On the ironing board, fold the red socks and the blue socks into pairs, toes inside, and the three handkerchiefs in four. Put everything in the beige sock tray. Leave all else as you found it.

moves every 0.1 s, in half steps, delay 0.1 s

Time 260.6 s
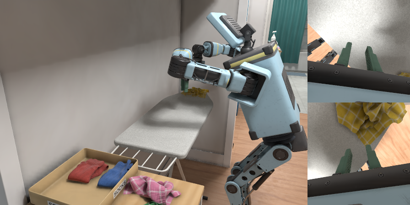C519 R583617713500600500580500559033e655567736 L549617629500600499463501593033e531564552

B502468486
B502470487
B503472488
B503474489
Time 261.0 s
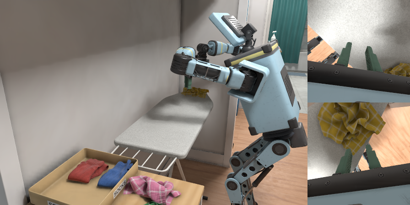C519 R595617729500600500583500556033e667567749 L557617646499600499467501595033e536564570

B502477491
B501479492
B501483493
B501486494
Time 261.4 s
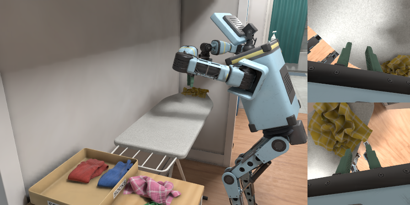C519 R602617740500600500584500554033e676567758 L563617658499600499470501595033e539564584

B501489496
B501493497
B501497498
hold
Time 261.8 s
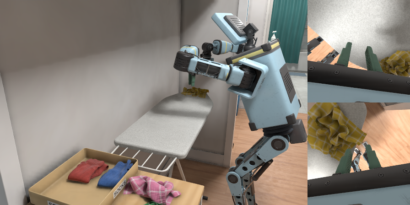C519 R606617744500600500585500553033e680567763 L565617663499600499471501596033e541564590

hold
hold
hold
hold
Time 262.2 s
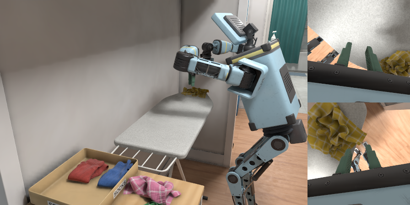C519 R606617744501600500585500553033e681567763 L565617663500600499471500596033e541564590

L511500512
L522502526500498500500
L533506538500496500500
L540508545503496501500
